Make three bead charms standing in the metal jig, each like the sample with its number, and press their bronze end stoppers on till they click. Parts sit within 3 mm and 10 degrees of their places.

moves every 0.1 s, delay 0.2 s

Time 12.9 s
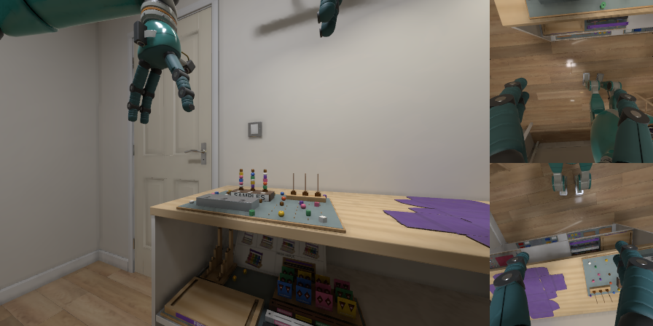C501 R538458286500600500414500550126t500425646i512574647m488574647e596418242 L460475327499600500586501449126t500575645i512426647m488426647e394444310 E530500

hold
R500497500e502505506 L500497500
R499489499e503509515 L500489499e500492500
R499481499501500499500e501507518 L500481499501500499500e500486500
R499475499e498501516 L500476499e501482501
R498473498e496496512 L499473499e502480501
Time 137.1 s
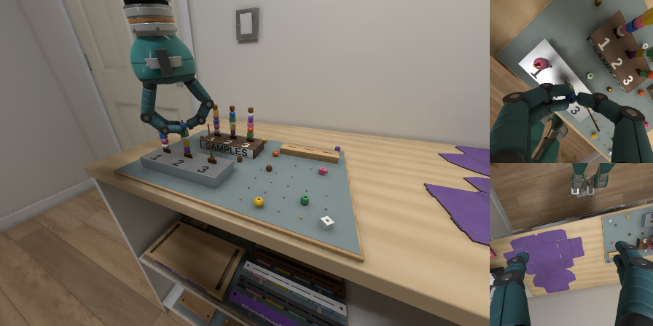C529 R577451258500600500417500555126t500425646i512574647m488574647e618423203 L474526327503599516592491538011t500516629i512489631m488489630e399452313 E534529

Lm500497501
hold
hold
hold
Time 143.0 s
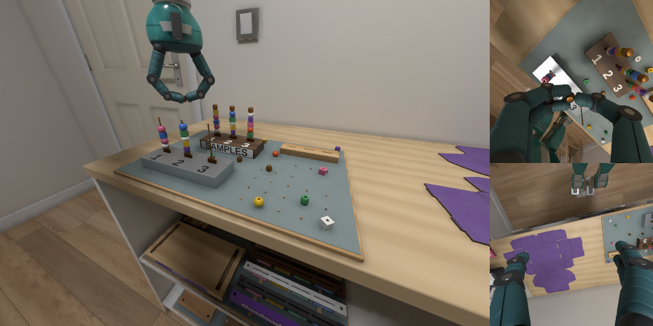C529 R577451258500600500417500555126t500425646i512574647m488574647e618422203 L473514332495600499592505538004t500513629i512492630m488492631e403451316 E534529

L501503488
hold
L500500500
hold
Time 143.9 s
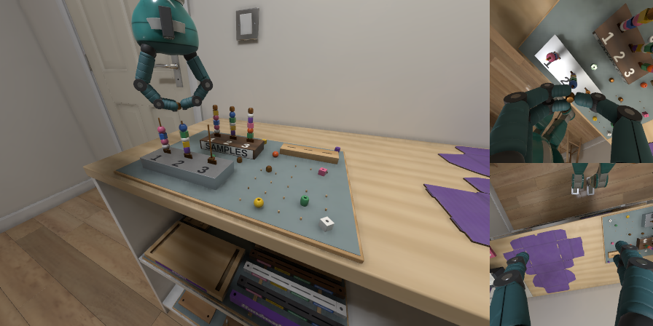C529 R577452258500600500417500555126t500425646i512574647m488574647e618423203 L474517326496600498592505538004t500513629i512492630m488492631e403452316 E534529

L500507500
L500504500501500500500
hold
hold
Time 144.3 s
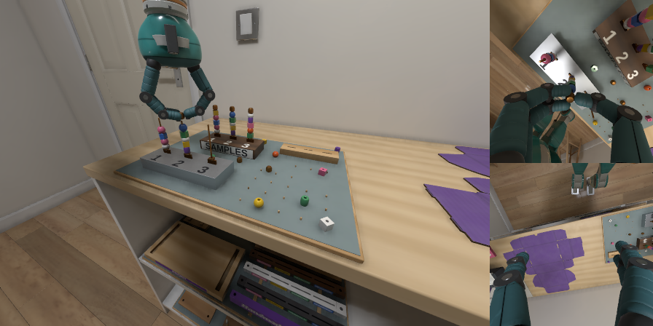C529 R577452258500600500417500555126t500425646i512574647m488574647e618423203 L474521326496600498592504538004t500513629i512492630m488492631e403453316 E534529

hold
L499500500
L499501500
L500502500
L500503500
L500503501
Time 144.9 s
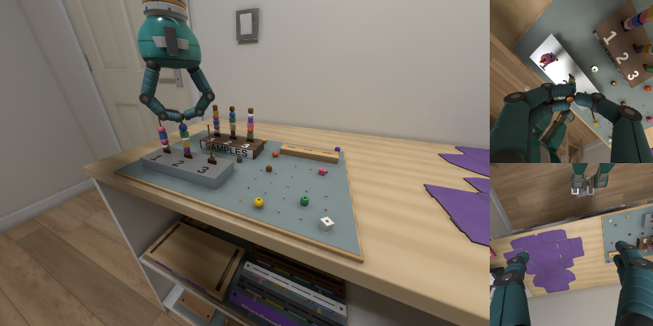C529 R577452258500600500417500555126t500425646i512574647m488574647e618423203 L474521326496600499592504538004t500513629i512492630m488492631e403453316 E534529

L500503500
hold
hold
hold
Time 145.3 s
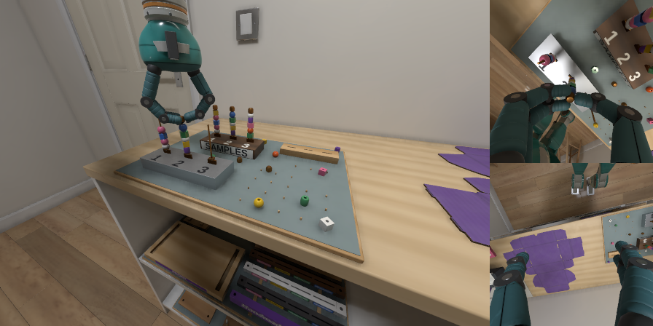C529 R577452258500600500417500555126t500425646i512574647m488574647e618423203 L474522326496600498592504538004t500512629i512492630m488492631e403454316 E534529

hold
Lm500501500
Lt500502500i500498500m500498500
Lt500503500i500497500m500497500
Lt500505500i500495500m500495500
Lt500503500
Li500496500m500496500
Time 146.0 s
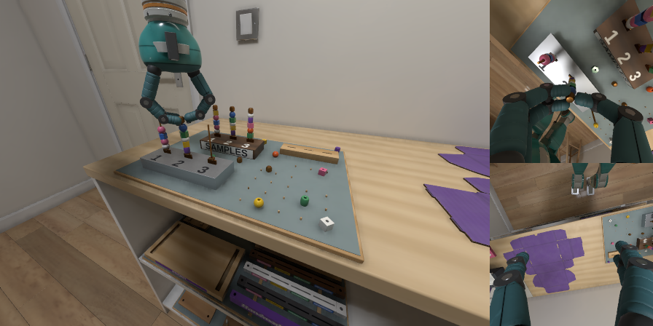C529 R577452258500600500417500555126t500425646i512574647m488574647e618423203 L474522326496600499592504538008t500515629i512490630m488490631e403454316 E534529

Lm500497500
hold
hold
L500498501
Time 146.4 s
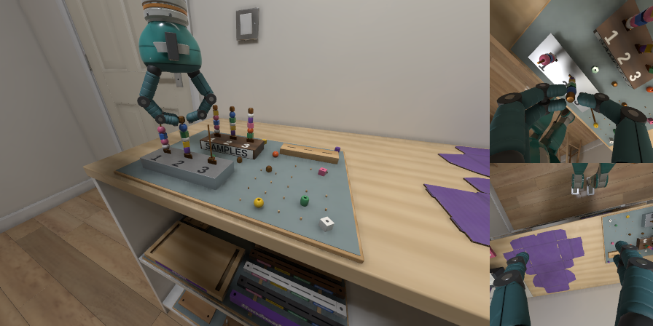C529 R577452258500600500417500555126t500425646i512574647m488574647e618423203 L474522326496600499592504538015t500517629i512486630m488485631e403454316 E534529

L501493501
L500490500
L497491498
L493494497
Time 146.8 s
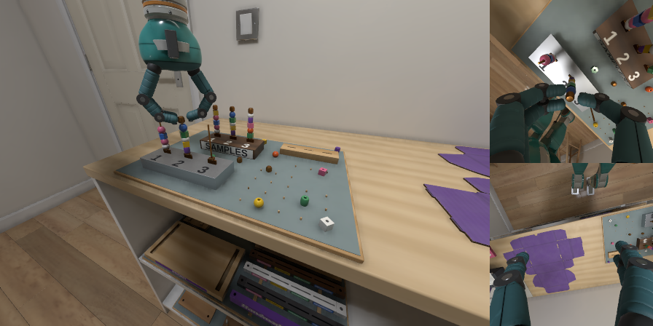C529 R577452258500600500417500555126t500425646i512574647m488574647e618423203 L474520326496600499592504538015t500517629i512485630m488485631e403453316 E534529

L489497496
L490500496
L495502498
L499504500
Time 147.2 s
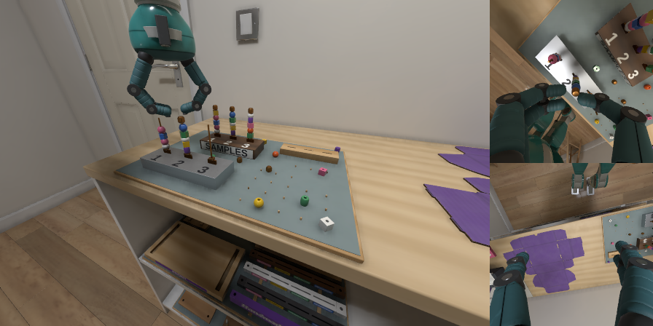C529 R577452258500600500417500555126t500425646i512574647m488574647e618423203 L470518325496600499592504538015t500517629i512485630m488485631e400450313 E534529

L500506500
L500508500t500500501
R500500500 L500511500
L499513500t500502504
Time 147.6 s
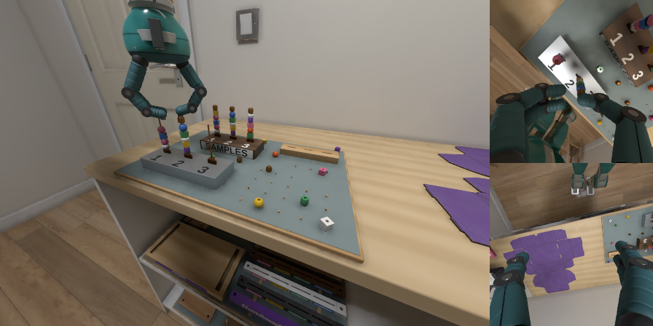C529 R577452258500600500417500555126t500425646i512574647m488574647e618423203 L470519325496600499592504538014t500515627i512485630m488485631e400450313 E534529

L498512500t500504506
Lt500506508
Lt500507509
L496507499t500508510
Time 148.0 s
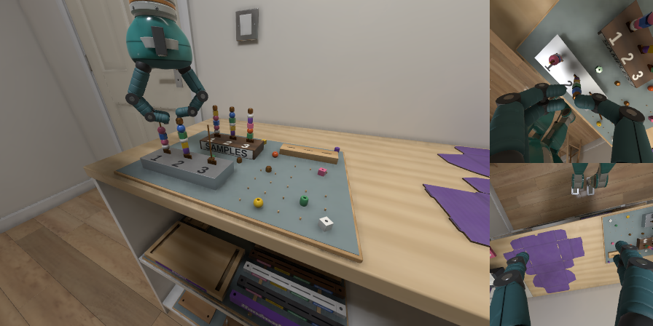C529 R577452258500600500417500555126t500425646i512574647m488574647e618423203 L471521325497600499592503538011t500512624i512485630m488485631e400451313 E534529

L497502499t500509511
L497500500t500509511
L498499500t500509510
L499500500t500509508
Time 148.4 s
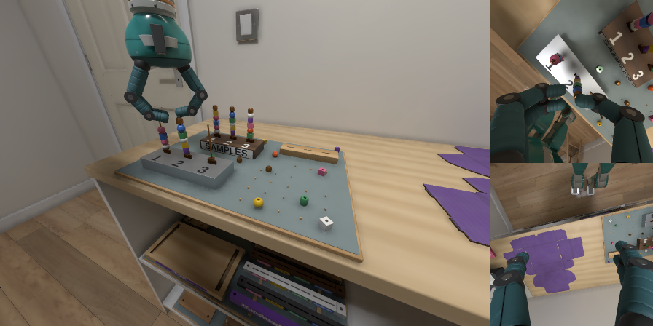C529 R577452258500600500417500555126t500425646i512574647m488574647e618423203 L470520325497600499592503538013t500515628i512485630m488485631e400450313 E534529

L500500500
L502500501
L507500503t500505503
L509500503t500503501
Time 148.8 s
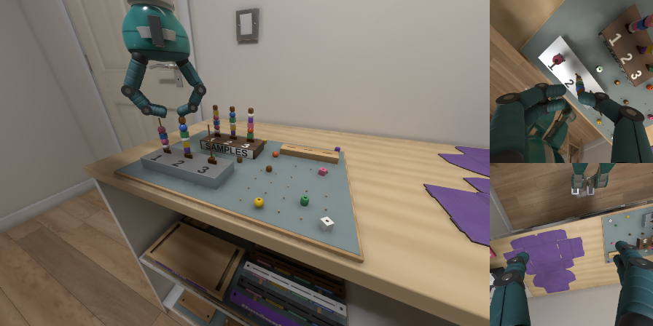C529 R577452258500600500417500555126t500425646i512574647m488574647e618423203 L470518325496600499592504538018t500519633i512485630m488485631e400450313 E534529

Lt500503500
L502500500500500500500t500497497
L500500500t500495496
Lt500495496
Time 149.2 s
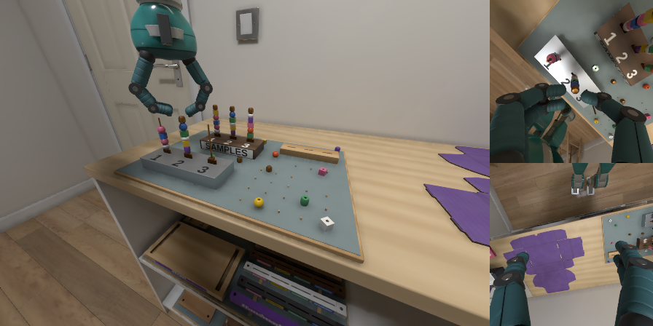C529 R577452258500600500417500555126t500425646i512574647m488574647e618423203 L473518326496600498592504538021t500522634i512485630m488485631e402451315 E534529

hold
hold
hold
hold
